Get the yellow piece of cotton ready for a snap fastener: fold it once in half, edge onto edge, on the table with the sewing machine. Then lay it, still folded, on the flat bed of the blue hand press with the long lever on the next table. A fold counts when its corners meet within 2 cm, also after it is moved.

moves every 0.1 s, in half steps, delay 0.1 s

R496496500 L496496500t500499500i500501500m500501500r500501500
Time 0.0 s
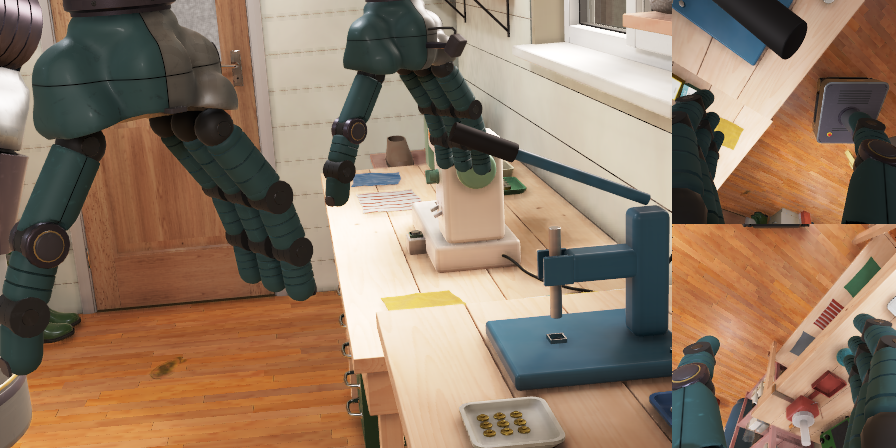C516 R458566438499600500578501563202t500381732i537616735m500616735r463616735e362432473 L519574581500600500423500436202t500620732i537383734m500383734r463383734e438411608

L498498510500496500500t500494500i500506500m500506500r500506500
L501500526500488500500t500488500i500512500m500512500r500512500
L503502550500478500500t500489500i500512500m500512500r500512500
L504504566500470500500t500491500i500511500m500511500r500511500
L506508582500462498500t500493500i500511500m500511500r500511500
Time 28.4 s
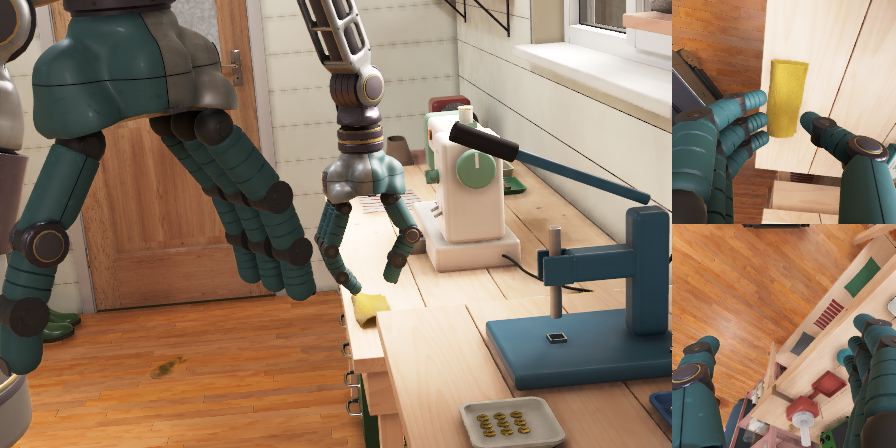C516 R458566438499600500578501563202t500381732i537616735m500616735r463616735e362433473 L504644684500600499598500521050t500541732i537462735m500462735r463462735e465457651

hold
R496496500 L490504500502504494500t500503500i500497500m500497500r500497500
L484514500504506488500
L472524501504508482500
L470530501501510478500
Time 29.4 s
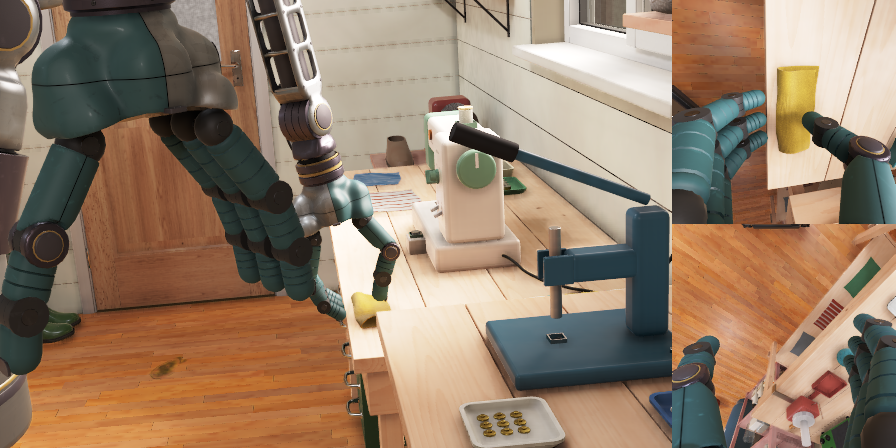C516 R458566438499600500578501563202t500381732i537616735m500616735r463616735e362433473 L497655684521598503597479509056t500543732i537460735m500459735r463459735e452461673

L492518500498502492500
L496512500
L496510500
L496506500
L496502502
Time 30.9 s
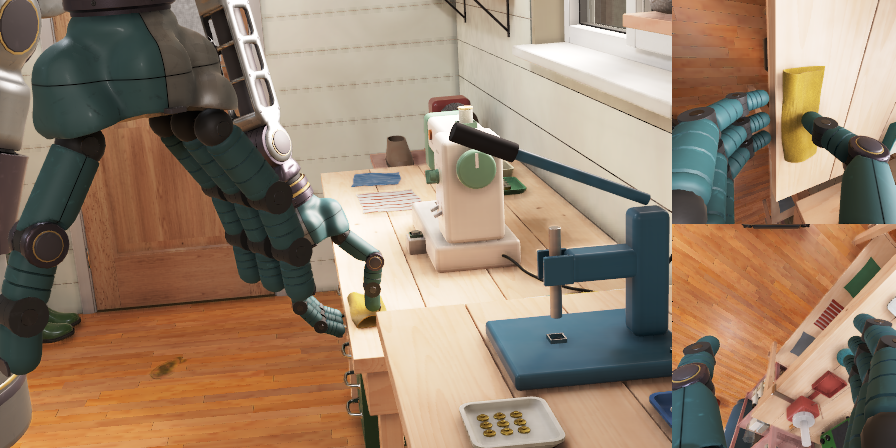C516 R458566438499600500578501563202t500381732i537616735m500616735r463616735e362433473 L493662684539592504592460507049t500543732i537466735m500466735r463466735e431474696

R496496500 L484504498499500474500i500505500m500505500r500505500e411564558
R496496498 L486500498499500478500i500505500m500505500r500505500e435548540
L486500498500500480500i500505500m500505500r500505500e459538525
L484498500500500480500i500505500m500505500r500505500e478532515
L486500498499502478500i500505500m500505500r500505500e484536512
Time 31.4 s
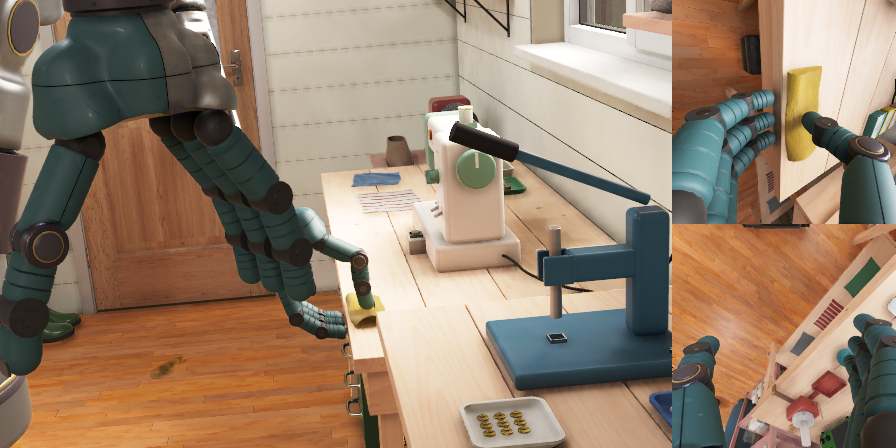C516 R458566438499600500578501563202t500381732i537616735m500616735r463616735e362433473 L491663685556582505582443507041t500543732i537474735m500474735r463474735e412486708

L486500498501500478500i500505500m500505500r500505500e486540512
L488500498502500480500i500505500m500505500r500505500e492536510
L488496498500500486500i500505500m500505500r500505500e494528506
R498496500 L490494500500500490500i500505500m500505500r500505500e496518504
L490494500500500492500i500505500m500505500r500505500e500512502
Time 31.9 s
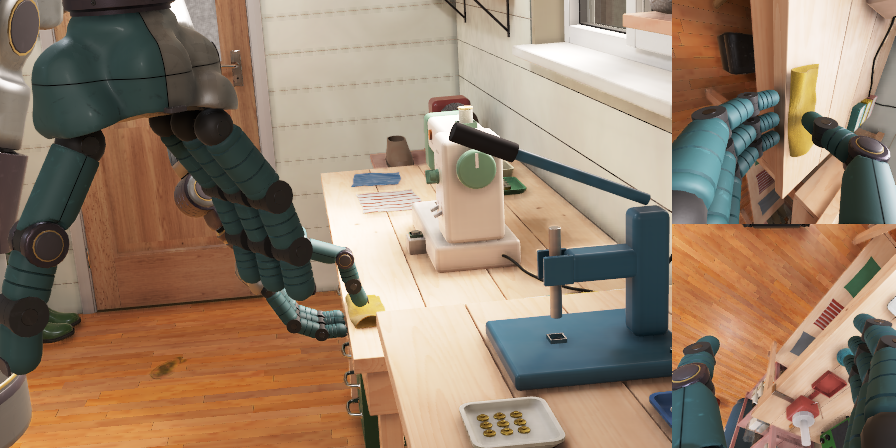C516 R458566438499600500578501563202t500381732i537616735m500616735r463616735e362433473 L489662684569572505572431506034t500543732i537481735m500481735r463481735e409494711

L492494500i500505500m500505500r500505500e514506496
L494492502i500505500m500505500r500505500e522496491
L498490500500500502500i500505500m500505500r500505500e530484487
L498490500500500506500t500499500i500501500m500501500r500501500e536478483
L498490500t500496499i500501499m500501499r500501499e536478483
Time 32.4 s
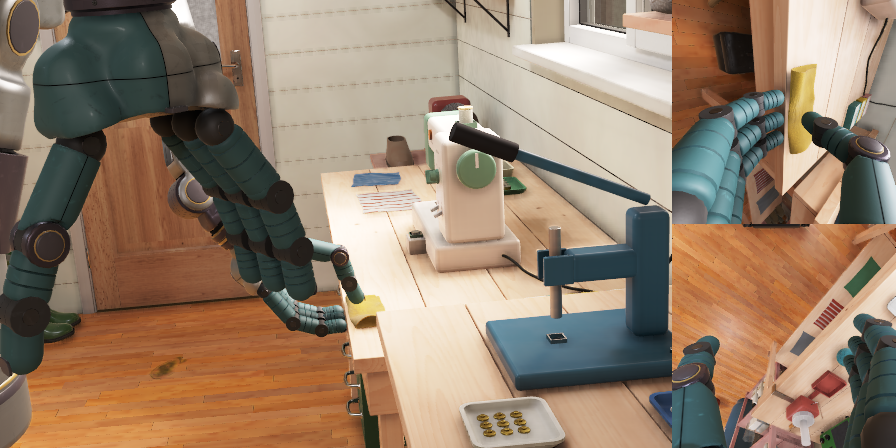C516 R458566438499600500578501563202t500381732i537616735m500616735r463616735e362433473 L487661684570571505571430506026t500543732i537488735m500488735r463487735e411493710

L498490502500500504500t500494499i500501499m500501499r500502499e534482483
Lt500494499i500502499r500503499
Lt500495499m500502499
Lt500498500m500501500
Lt500499500m500501500
hold
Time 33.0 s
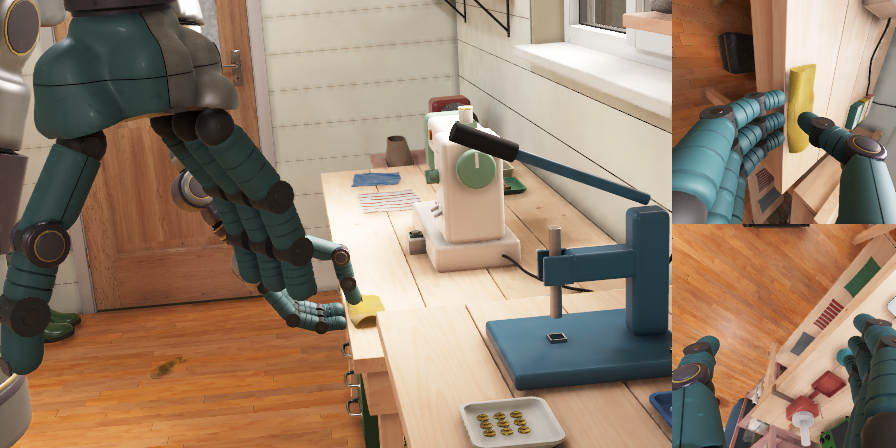C516 R458566438499600500578501563202t500381732i537616735m500616735r463616735e362433473 L487660684568573505572431506018t500536731i537490734m500490734r463489734e417489707

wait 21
L496490500500500504500m500499500
L496482498500500508500i500493501m500493501r500494500
L498476498498500514500i500483501m500483501r500484501
L500476500498500520500t500499501i500479501m500479501r500479501
L504478504499500526500i500484500
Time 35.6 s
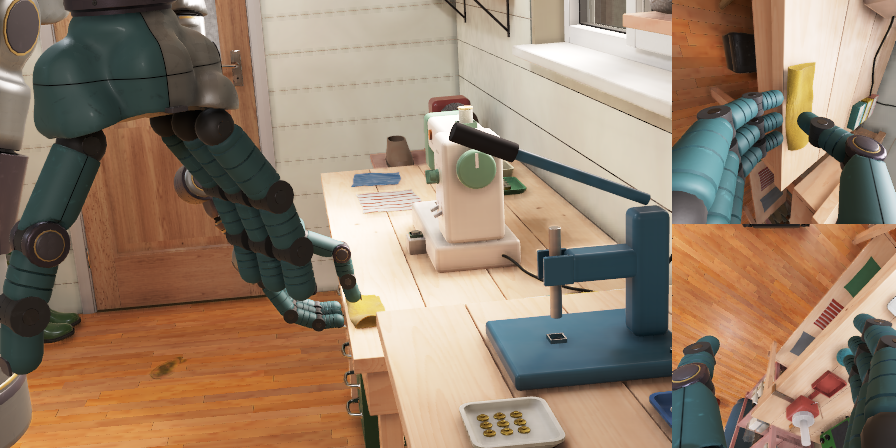C516 R458566438499600500578501563202t500381732i537616735m500616735r463616735e362433473 L487658684565576504576435506025t500536731i537483734m500483734r463484734e420484705

L510478502499500530500r500491500
L514480502499500532500
L518482502499500534500
L522486503499500534500
L524490503499500532500
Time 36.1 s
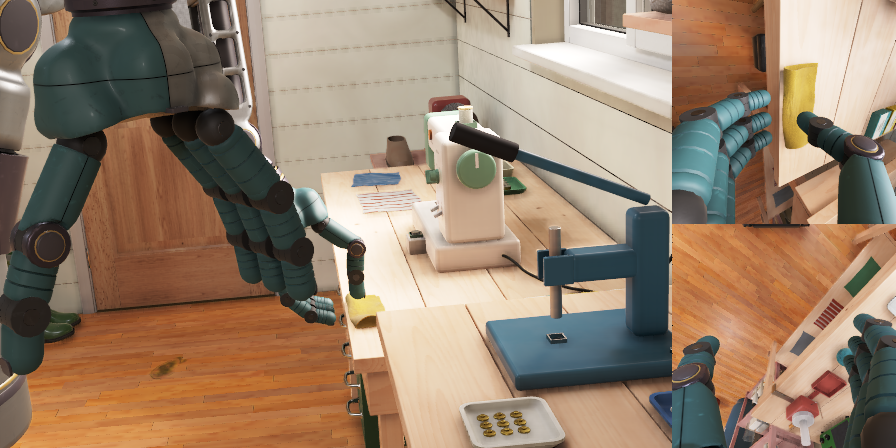C516 R458566438499600500578501563202t500381732i537616735m500616735r463616735e362433473 L489655684544590503589456507040t500535732i537468734m500467735r463467735e433467692

L522496501499498528500
L520502502501498524500
L516508502500500516500
L512512500502500508500
L504516502
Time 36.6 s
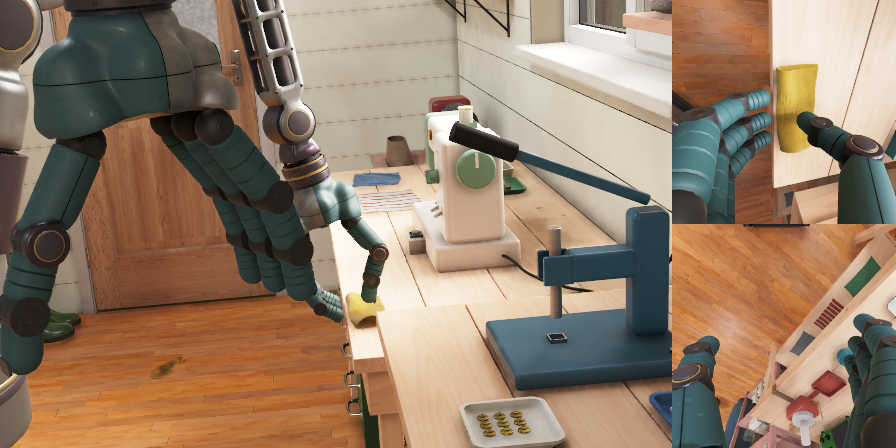C516 R458566438499600500578501563202t500381732i537616735m500616735r463616735e362433473 L494655684523597501597477508040t500535732i537467734m500467735r463467735e446462679

L502514500502500500500
L500510500
L498506500
hold
Lt500501500
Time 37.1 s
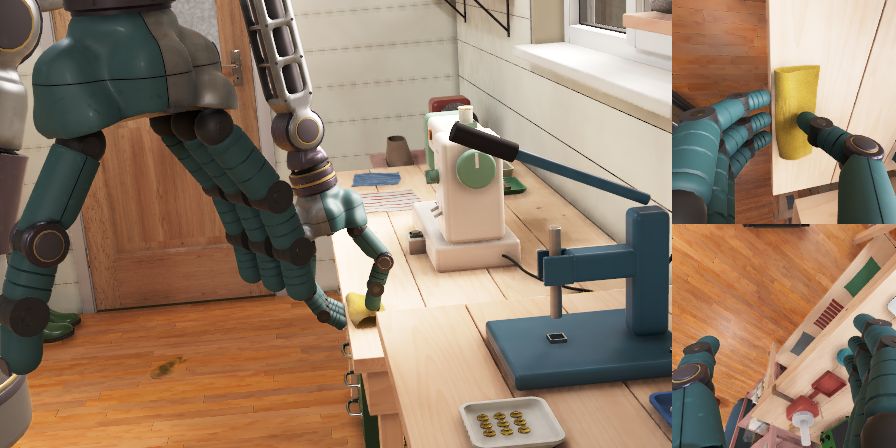C516 R458566438499600500578501563202t500381732i537616735m500616735r463616735e362433473 L496659684522598501597478508040t500535732i537467734m500467735r463467735e450465677

Lm500500499
Lr500501499
L496502500500500498500
L492506500500500490500
L486510500501500478500r500502500
L478512501501500470500r500501500
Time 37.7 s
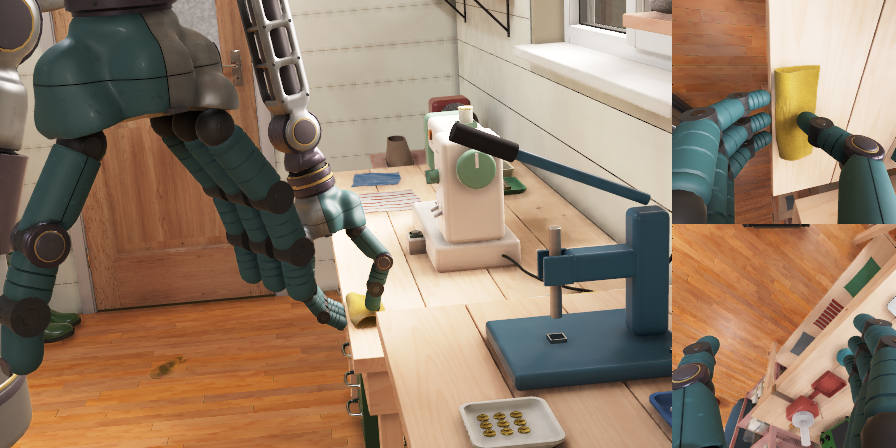C516 R458566438499600500578501563202t500381732i537616735m500616735r463616735e362433473 L495659684525597502597475508041t500536732i537467734m500467734r463467734e448466679

L472514499501500466500e418556588
L470512499501500464500
L470512499501500464500t500498500
L470510497499500466500r500499500
L472508499499500466500t500497499
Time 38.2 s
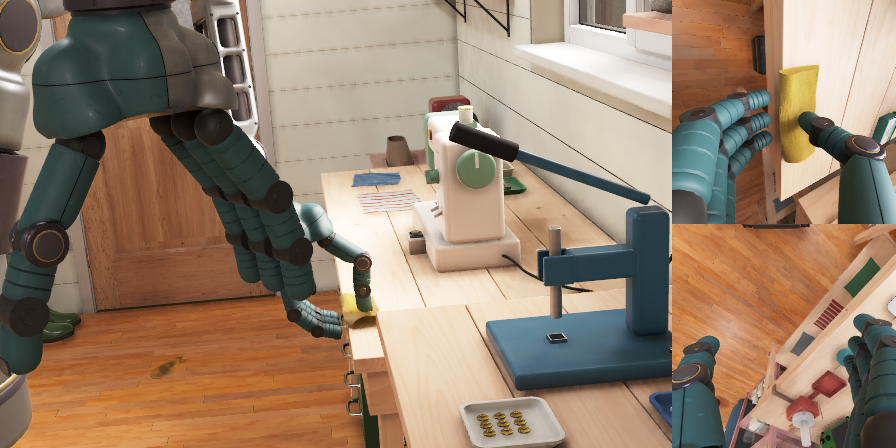C516 R458566438499600500578501563202t500381732i537616735m500616735r463616735e362433473 L490663684550586505586450506042t500537732i537467734m500467734r463468734e430478697

L474508499499500470500e431578550
L480506500499500472500t500497499e461568531
L486504498499500478500t500497500e484550516
L488500500500500486500e492536508
R496498500 L492498498500500492500e496522504
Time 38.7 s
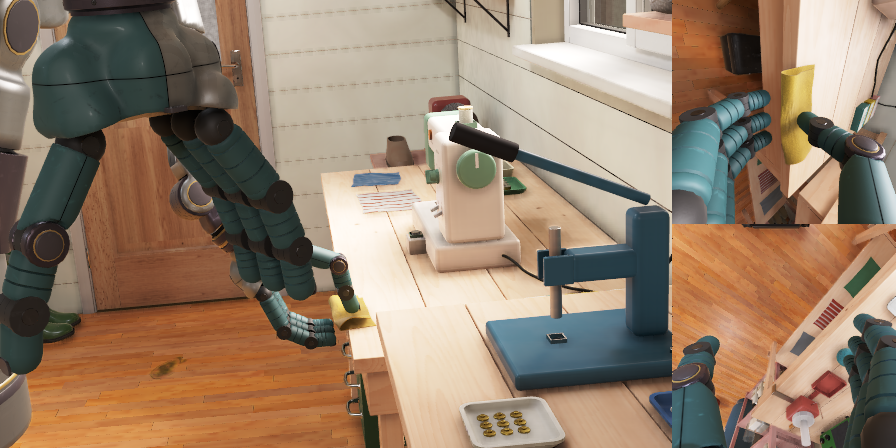C516 R458566438499600500578501563202t500381732i537616735m500616735r463616735e362433473 L486665684569572505572431506040t500535732i537467734m500467734r463467734e417494708

Le504506500
hold
hold
hold
hold
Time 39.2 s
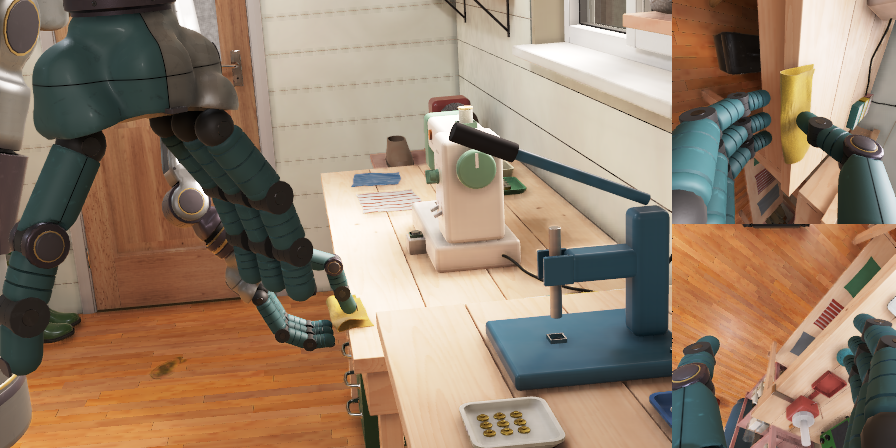C516 R458566438499600500578501563202t500381732i537616735m500616735r463616735e362433473 L485665684571570505570428506039t500534732i537467734m500467734r463467734e416496708

L498498500t500500499
L500500500
hold
Lt500500501
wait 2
Li500503501m500503501r500503501
Li500506498m500506498r500506498
Li500506498m500506498r500506498
Li500506498m500506498r500506498
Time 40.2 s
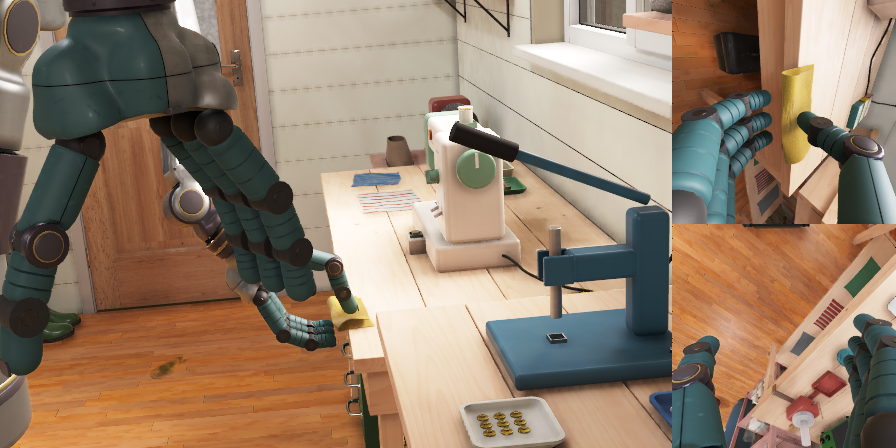C516 R458566438499600500578501563202t500381732i537616735m500616735r463616735e362433473 L485665684572570505569428506038t500535732i537470735m500469734r463469734e416497708

Li500506498m500506498r500506498
Li500506498m500506498r500506498
Li500506498m500506498r500506498
Li500506498m500506498r500505499
Li500505499m500506498r500505499
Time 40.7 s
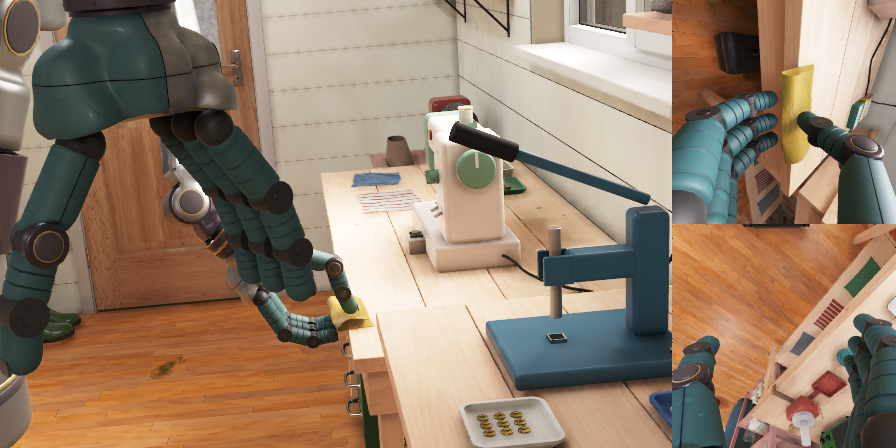C516 R458566438499600500578501563202t500381732i537616735m500616735r463616735e362433473 L485665684572570505569428506029t500536732i537479731m500478731r463478731e416497708

Li500505499m500506498r500505499
Li500505499m500506498r500505499
Li500505498m500506497r500505498
Li500505498m500506497r500505498
Li500505498m500506497r500505498
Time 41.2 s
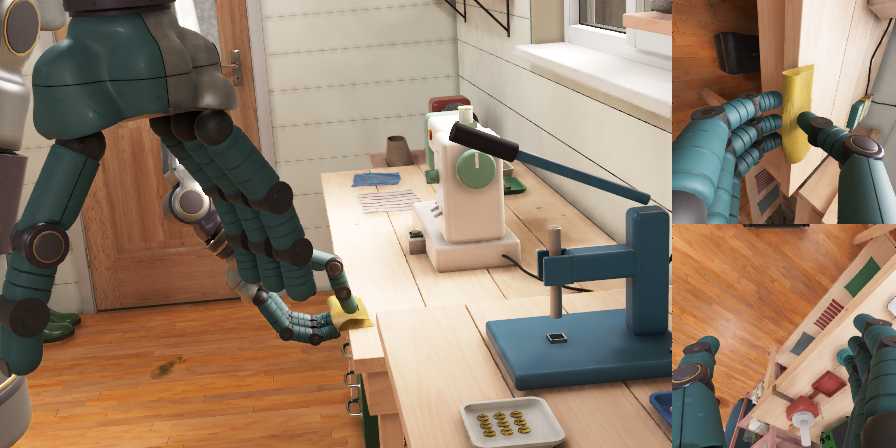C516 R458566438499600500578501563202t500381732i537616735m500616735r463616735e362433473 L485665684572570505569428506020t500536732i537487729m500487728r463486729e416497708

Li500504499m500506497r500504499
Li500504499m500506497r500504499
Li500504499m500506497r500504499
Li500504499m500506497r500504499
Li500504499m500506497r500504499
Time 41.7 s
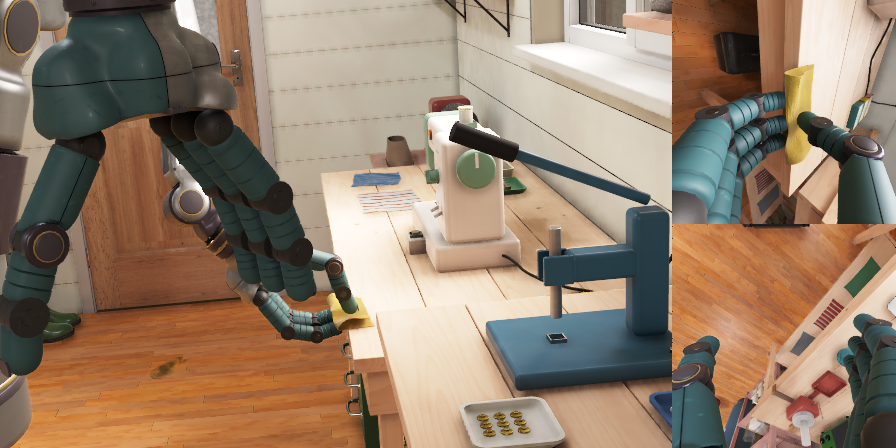C516 R458566438499600500578501563202t500381732i537616735m500616735r463616735e362433473 L485665684572570505569428506011t500536732i537493727m500496723r463492727e416497708

Li500504499m500506497r500504499
Li500504499m500506497r500504499
Li500504499m500506497r500504499
Li500504499m500505497r500504499
Lm500505497
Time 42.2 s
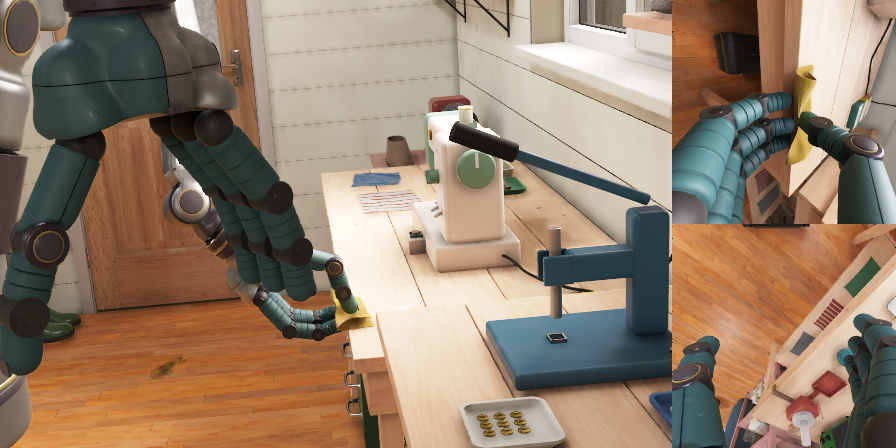C516 R458566438499600500578501563202t500381732i537616735m500616735r463616735e362433473 L485665684572570505569428506003t500536733i537499725m500504719r463498725e416497708

Lm500505497
hold
hold
hold
hold
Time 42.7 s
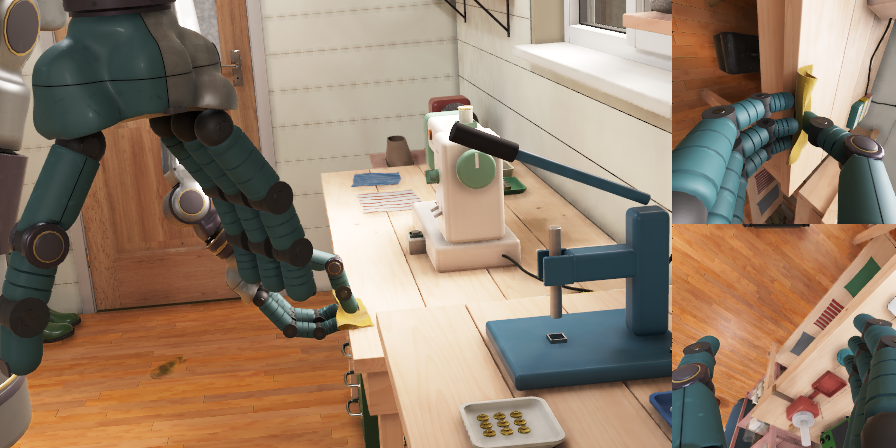C516 R458566438499600500578501563202t500381732i537616735m500616735r463616735e362433473 L485665684572570505569428506000t500536733i537502725m500509716r463501725e416497708

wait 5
Li500496502m500499502r500497502
Li500494503m500495503r500494503
Li500494503m500495503
Li500495502m500495503r500496502
Li500497502r500497502
hold
Li500498502m500499502r500498502
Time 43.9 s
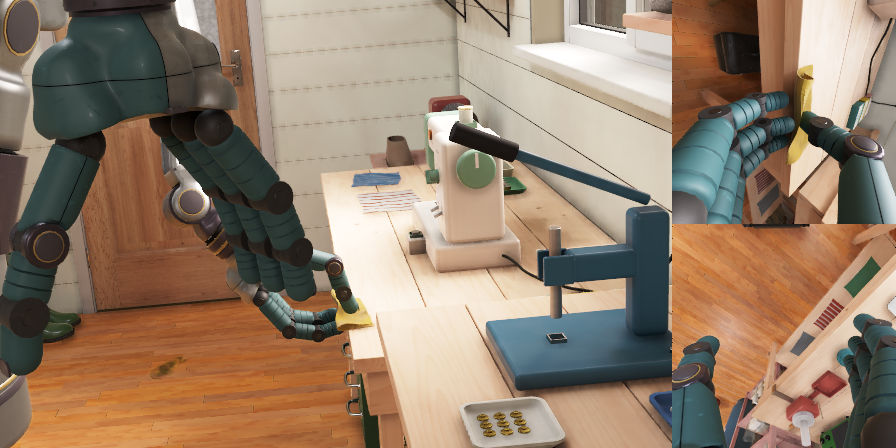C516 R458566438499600500578501563202t500381732i537616735m500616735r463616735e362433473 L485665684572570505569428506005t500536733i537494729m500503720r463494729e417497708

Lt500499499
Li500498501r500498501
Li500498502m500499502r500498502
Lm500498502
hold
Li500498502m500498502r500498502
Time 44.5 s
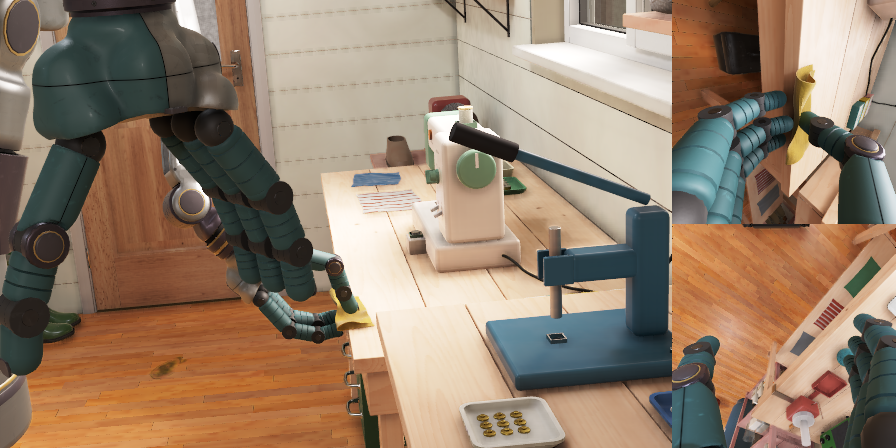C516 R458566438499600500578501563202t500381732i537616735m500616735r463616735e362433473 L485665684571570505569428506007t500537732i537491731m500502723r463491732e417497708

Lt500497502
hold
Li500498502m500498502r500498502
Lt500495500
Lt500494500i500499501r500499501
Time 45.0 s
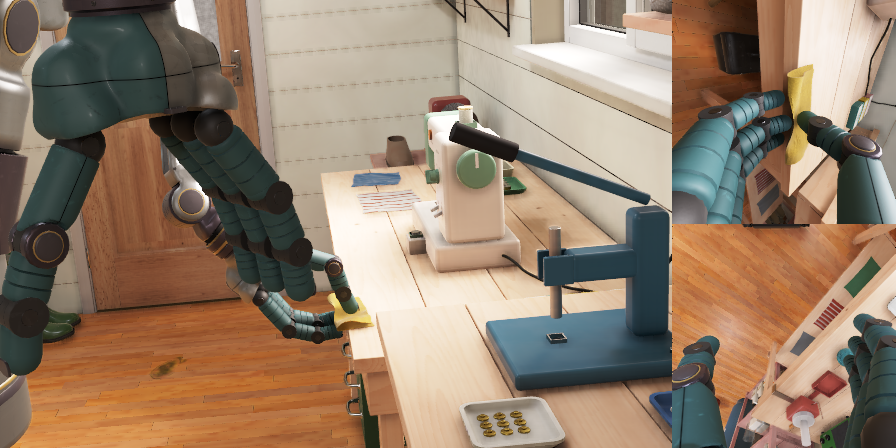C516 R458566438499600500578501563202t500381732i537616735m500616735r463616735e362433473 L485665684572570505569428506008t500536734i537488734m500499725r463488734e416497708

Lt500493500m500498502
Lt500493499
Lt500492499
Lt500492498m500499501
hold
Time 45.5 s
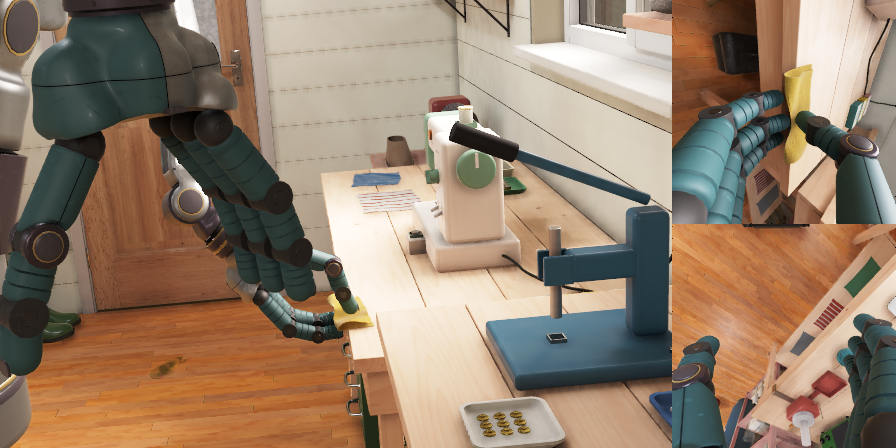C516 R458566438499600500578501563202t500381732i537616735m500616735r463616735e362433473 L485664684572569505569428506008t500533735i537487735m500497728r463487735e416497708

Lt500492499
Lt500492498
hold
Lt500492498
L496502500
L498500500
L500498502t500492498
L502496502t500492498
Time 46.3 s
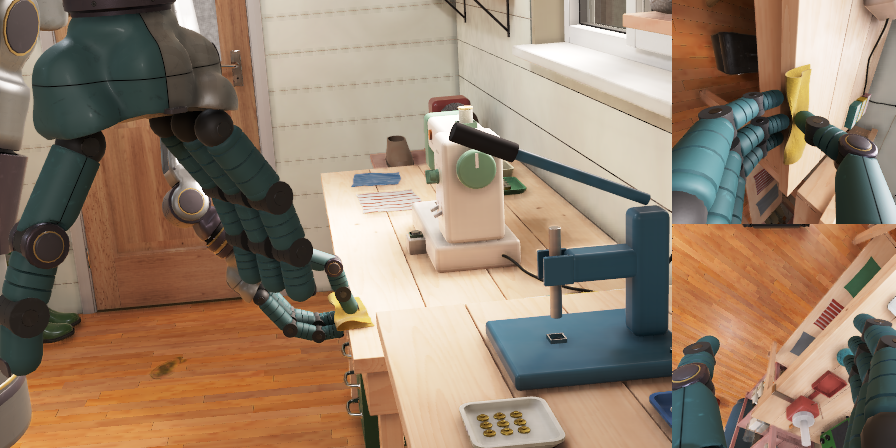C516 R458566438499600500578501563202t500381732i537616735m500616735r463616735e362433473 L486664684572569505569428506007t500531735i537487735m500496729r463487735e416496708

L502496500t500492498
L502494500t500492498
L500492500t500492498
L500492502
L500492502t500493498
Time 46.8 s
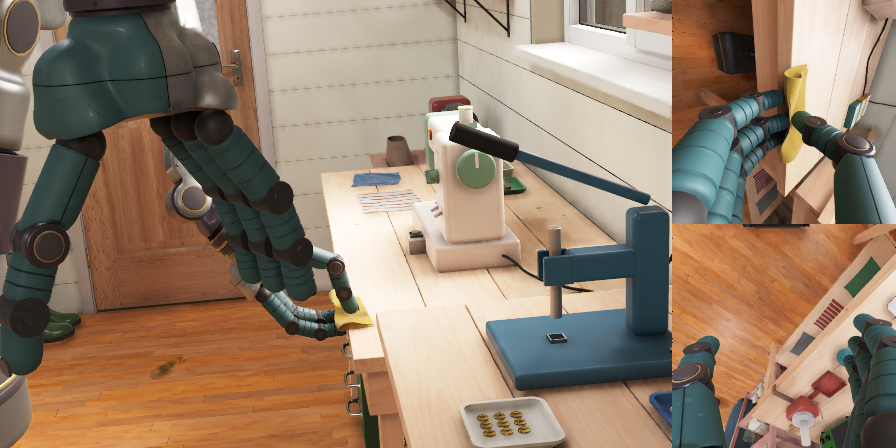C516 R458566438499600500578501563202t500381732i537616735m500616735r463616735e362433473 L487663684572570505569428506003t500526734i537487735m500496729r463487735e417495708

L500490502t500493499
L500488502t500494499m500502500
L500488500m500503499
L498492500m500505499
Lm500506498
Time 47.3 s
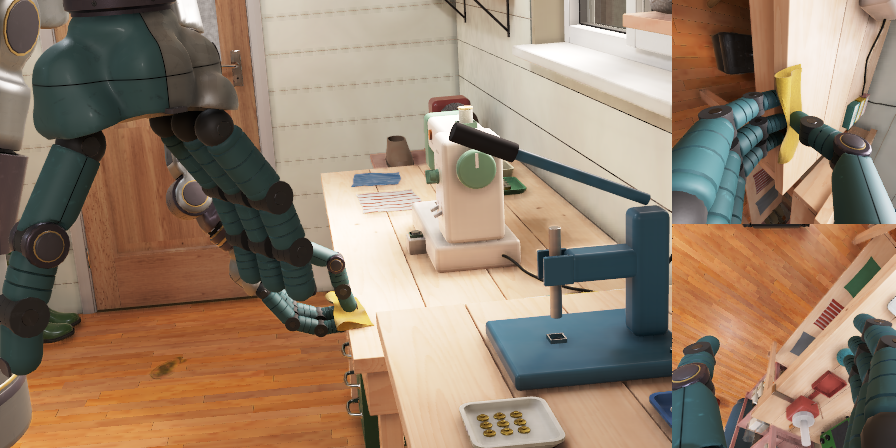C516 R458566438499600500578501563202t500381732i537616735m500616735r463616735e362433473 L487661684571570505570429506000t500522733i537487735m500493730r463487735e417492707

Lm500506497
hold
hold
L500488500
L500478500
L500466498
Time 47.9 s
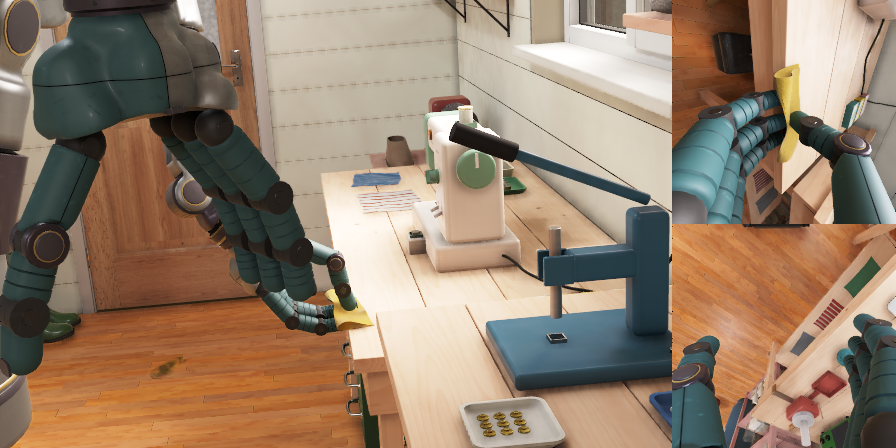C516 R458566438499600500578501563202t500381732i537616735m500616735r463616735e362433473 L487660684571570505570428506000t500522733i537487735m500494730r463487735e417492707

L502458496500502500500m500504498
L508448494500504498500m500503499
L514440490500506498500
L520438486500506498500
L526438483500508496500
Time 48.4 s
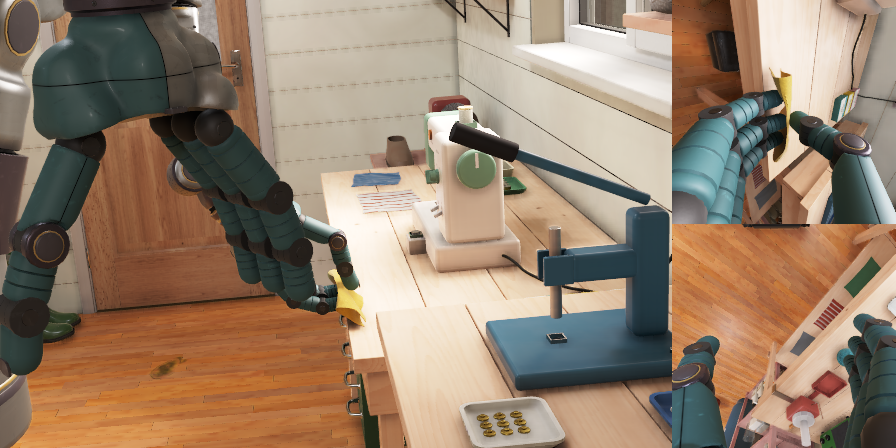C516 R458566438499600500578501563202t500381732i537616735m500616735r463616735e362433473 L490648682572570504569428504000t500522733i537487735m500493730r463487735e417481705

L528446481500508496500
L526454483500510496500
L524464483500508496500
L518472488500506496500
L510484492
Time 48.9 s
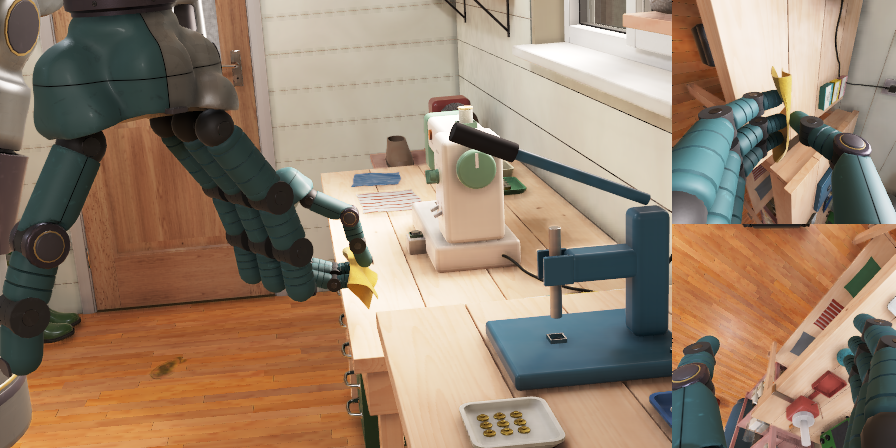C516 R458566438499600500578501563202t500381732i537616735m500616735r463616735e362433473 L497637678573568499568427499000t500522733i537487735m500493730r463487735e419469700

hold
hold
hold
hold
hold
L496494500
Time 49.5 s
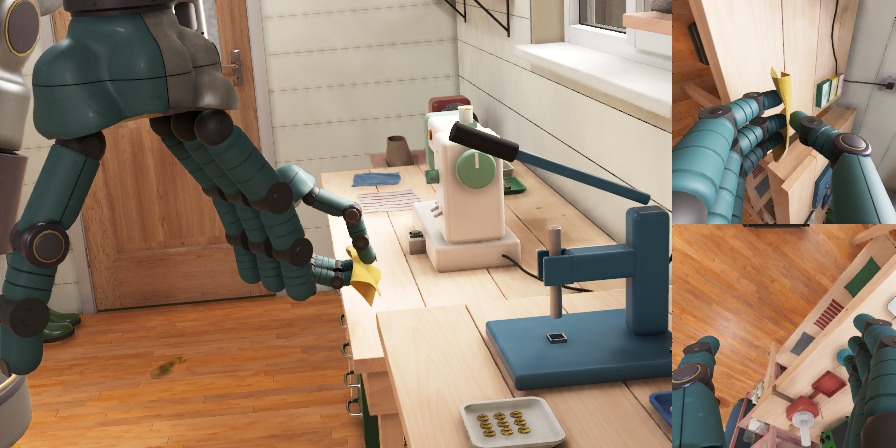C516 R458566438499600500578501563202t500381732i537616735m500616735r463616735e362433473 L498636677574568498568426499000t500522733i537487735m500493730r463487735e419468700

hold
hold
hold
L506482490500502504500
L515464478500504508500
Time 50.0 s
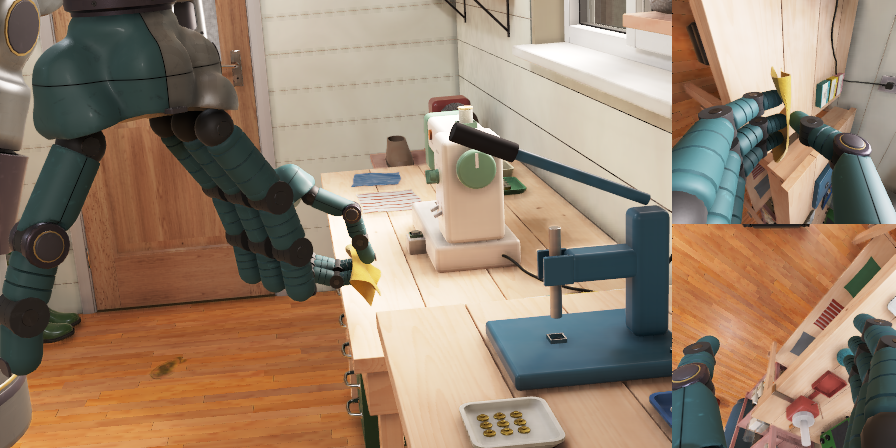C516 R458566438499600500578501563202t500381732i537616735m500616735r463616735e362433473 L497636677574568498568426499000t500522733i537487735m500493730r463487735e419468700

L527446461500506512500
L531440453500508514500
L539432445500510518500
L545430441502512518500
L548430435502516518500
